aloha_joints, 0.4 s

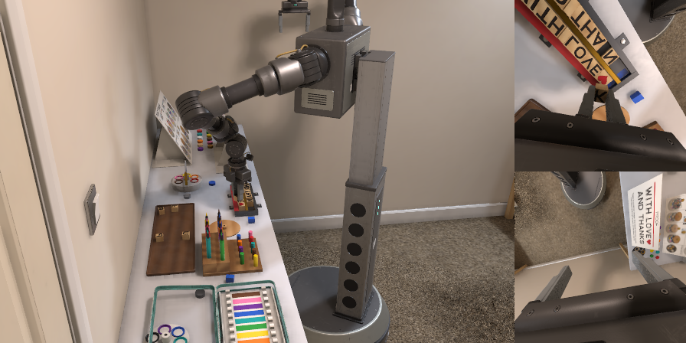R joints 168 45 -130 125 -84 52 -149, 342 -352 1389, 0 0 -100, 84 53 0, 110. L joints 72 41 -125 122 -54 -35 -128, 313 283 852, 0 0 -100, -93 36 0, 20. Torso joints 876. Base. Camera -449 1698 1706, 39 -82 -42, -90 -43 -1
[1.258, 0.723, -2.174, 2.130, -0.950, -0.610, -2.228, 0.18, 2.932, 0.785, -2.268, 2.175, -1.468, 0.916, -2.609, 1.00, 0.876, 0.000, 0.000, 0.000]

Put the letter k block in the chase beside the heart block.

[1.182, 0.651, -2.204, 2.183, -0.965, -0.731, -2.691, 0.00, 2.931, 0.785, -2.267, 2.176, -1.467, 0.916, -2.607, 1.00, 0.876, 0.000, 0.000, 0.000]
